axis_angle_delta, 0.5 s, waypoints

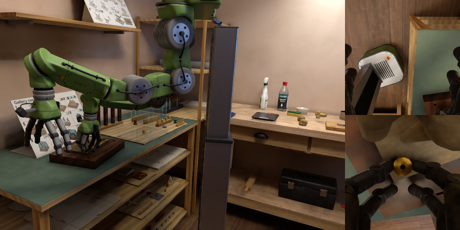R 473 49 888, 11 -6 -99, -51 -86 0, 21, tips 18 -17 147, 18 19 147, -18 15 146, -18 -15 146. L 439 450 1045, 0 0 -100, 92 -39 0, 126, tips 18 74 147, 18 -74 147, -18 -74 147, -18 74 147. Base. Camera -18 1244 1356, 8 -97 -23, -99 -10 4

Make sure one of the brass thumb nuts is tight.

right position: 0.1 0.2 0.0; rotation: -0.01 0.03 -1.00 7.2; gripper: 0.2; thumb: 0.0 2.8 -1.5; index: 0.0 -4.0 -2.3; middle: 0.0 -3.4 -1.9; ring: 0.0 3.4 -1.9
left position: 0.1 0.0 0.0
base: 0.0 0.0 0.0
